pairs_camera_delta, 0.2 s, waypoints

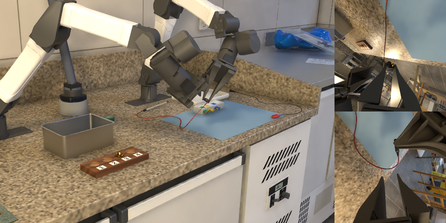R 75 -39 1155, 60 56 57, 67 -74 2, 29. L 122 -41 1244, -38 82 -42, 90 44 6, 16. Camera 428, 2 -95 -30

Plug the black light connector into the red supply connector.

R: position x=+7 y=-7 z=+19 rotation rx=+2.5 ry=-0.5 rz=-0.7 | L: position x=-9 y=-4 z=-6 rotation rx=-0.2 ry=-3.2 rz=+3.4 grip=-10
